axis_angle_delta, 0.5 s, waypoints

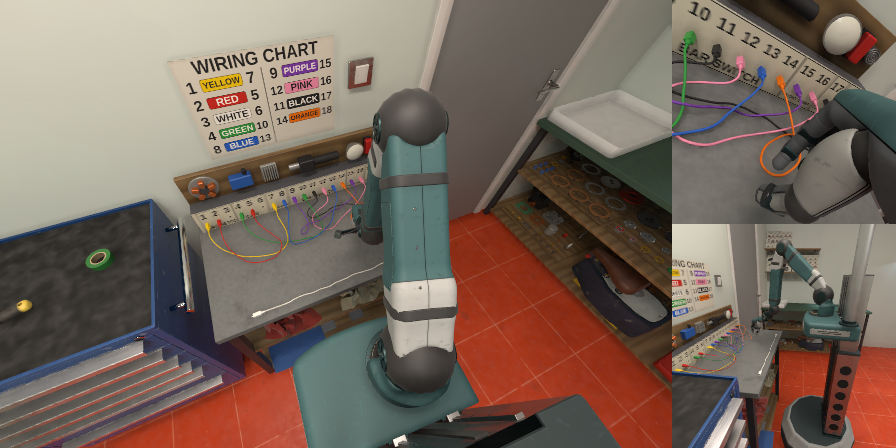R 517 -84 77, 21 7 -97, 91 -37 17, 9, tips 16 30 124, 15 63 125, 6 44 74. Base. Camera 10 150 828, 57 -19 -80, -32 -95 0

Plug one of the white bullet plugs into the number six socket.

position: -8.1 -9.0 -1.4; rotation: -0.81 0.26 0.53 42.1; gripper: 0.9; thumb: 0.0 0.0 0.0; index: 0.0 0.0 0.0; middle: 0.0 0.0 0.0
